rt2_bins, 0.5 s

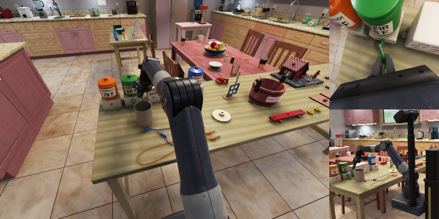R 722 102 128, 34 29 -90, 54 -84 -6, 13. Base. Head -14 40. Camera 24 133 588, 74 -19 -64, -24 -97 0

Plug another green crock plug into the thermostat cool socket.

0 127 91 114 139 136 58 233 128 128 128 128 128
